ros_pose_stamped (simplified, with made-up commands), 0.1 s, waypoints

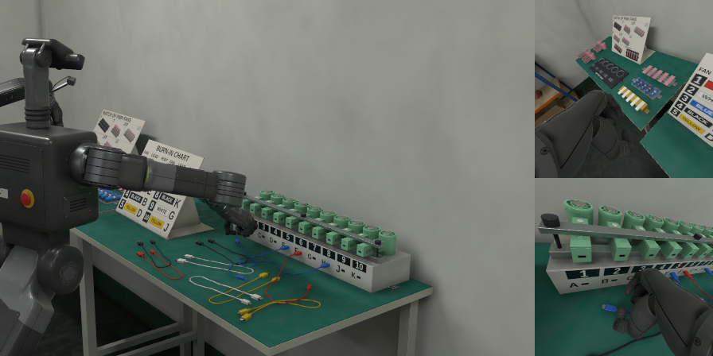R 603 -237 30, 29 20 -94, 56 -83 0, 14, tips 17 27 107, 17 67 108, 7 44 74, -10 40 66, -21 39 60. L 474 428 320, 15 -26 -95, -65 -75 11, 14, tips 17 -27 107, 17 -67 108, 7 -44 74, -10 -40 66, -21 -39 59. Base. Camera -1198 -1433 776, 83 50 -25, 52 -85 1
right_pose: {position: {x: 0.6033, y: -0.2375, z: 0.0298}, orientation: {x: -0.941, y: -0.289, z: -0.168, w: 0.052}}
right_gripper: {position: 0.0137}
right_thumb: {thumb_x: 0.0172, thumb_y: 0.0268, thumb_z: 0.1067}
right_index: {index_x: 0.0174, index_y: 0.0673, index_z: 0.1077}
right_middle: {middle_x: 0.0065, middle_y: 0.0437, middle_z: 0.0740}
right_ring: {ring_x: -0.0099, ring_y: 0.0398, ring_z: 0.0660}
right_little: {little_x: -0.0210, little_y: 0.0387, little_z: 0.0596}
left_pose: {position: {x: 0.4743, y: 0.4279, z: 0.3202}, orientation: {x: 0.929, y: -0.337, z: 0.115, w: 0.099}}
left_gripper: {position: 0.0137}
left_thumb: {thumb_x: 0.0174, thumb_y: -0.0269, thumb_z: 0.1066}
left_index: {index_x: 0.0175, index_y: -0.0672, index_z: 0.1075}
left_middle: {middle_x: 0.0066, middle_y: -0.0440, middle_z: 0.0737}
left_ring: {ring_x: -0.0101, ring_y: -0.0404, ring_z: 0.0662}
left_little: {little_x: -0.0211, little_y: -0.0393, little_z: 0.0594}
base: {forward: 0.0000, left: 0.0000, turn_left: 0.000}

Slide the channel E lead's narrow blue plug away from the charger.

right_pose: {position: {x: 0.6085, y: -0.2242, z: 0.0042}, orientation: {x: -0.941, y: -0.289, z: -0.168, w: 0.051}}
right_gripper: {position: 0.0143}
right_thumb: {thumb_x: 0.0165, thumb_y: 0.0259, thumb_z: 0.1067}
right_index: {index_x: 0.0177, index_y: 0.0680, index_z: 0.1085}
right_middle: {middle_x: 0.0065, middle_y: 0.0437, middle_z: 0.0741}
right_ring: {ring_x: -0.0099, ring_y: 0.0398, ring_z: 0.0658}
right_little: {little_x: -0.0207, little_y: 0.0386, little_z: 0.0597}
left_pose: {position: {x: 0.4747, y: 0.4279, z: 0.3197}, orientation: {x: 0.929, y: -0.338, z: 0.115, w: 0.098}}
left_gripper: {position: 0.0141}
left_thumb: {thumb_x: 0.0178, thumb_y: -0.0251, thumb_z: 0.1067}
left_index: {index_x: 0.0175, index_y: -0.0671, index_z: 0.1076}
left_middle: {middle_x: 0.0066, middle_y: -0.0432, middle_z: 0.0728}
left_ring: {ring_x: -0.0102, ring_y: -0.0408, ring_z: 0.0660}
left_little: {little_x: -0.0207, little_y: -0.0394, little_z: 0.0596}
base: {forward: -0.0001, left: 0.0007, turn_left: 0.001}
